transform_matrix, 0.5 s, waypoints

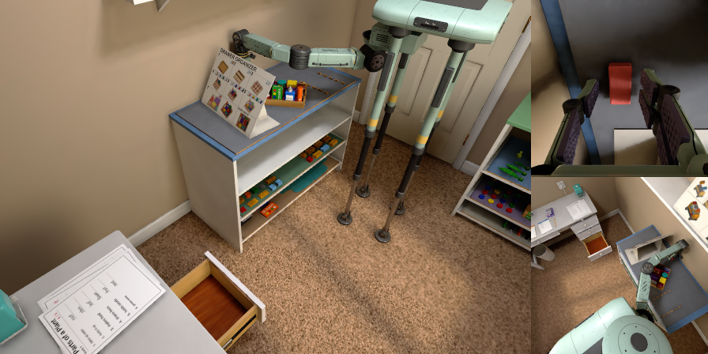R 845 234 793, -1 0 -100, -97 25 1, 49. Base. Camera -256 1574 1695, 42 -59 -69, -81 -58 1
matrix: -0.250 -0.968 -0.005 0.845 -0.968 0.250 0.003 0.234 -0.002 0.006 -1.000 0.793; gripper: 0.049
base: 0.000 0.000 0.000

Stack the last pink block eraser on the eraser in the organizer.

matrix: -0.250 -0.968 -0.003 0.845 -0.968 0.250 0.004 0.235 -0.003 0.004 -1.000 0.789; gripper: 0.015
